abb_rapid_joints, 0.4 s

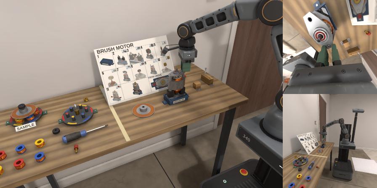R joints 64 19 97 0 64 134, 256 -408 176, -1 1 -100, -32 -95 -1, 14. Torso joints 433. Base. Camera 777 345 634, -29 -78 -56, -92 39 -6
MoveAbsJ [64.4,19.4,97.0,-0.1,64.5,134.1], vmax, fine, tool0;
g_MoveTo 13.6;
Set_torso [433.2];
Set_base [0.0,0.0,0.0];

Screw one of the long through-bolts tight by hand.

MoveAbsJ [64.7,21.7,94.0,-0.1,65.4,77.5], vmax, fine, tool0;
